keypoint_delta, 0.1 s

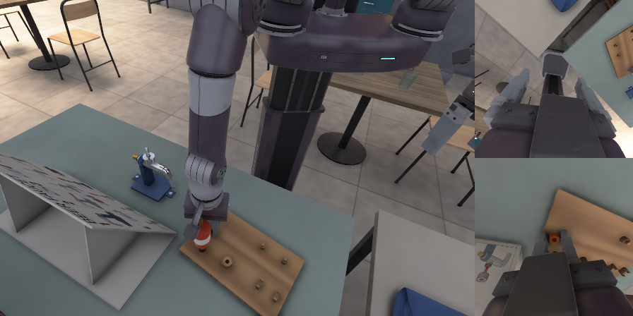R -33 559 317, 0 100 0, 100 0 -6, 28. L 433 273 347, 0 100 0, -99 0 -14, 94. Base. Camera 583, 5 70 71, 100 -7 0

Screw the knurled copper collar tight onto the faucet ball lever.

R500500501529500498473501501 L500500500500500500500500500 B500500500
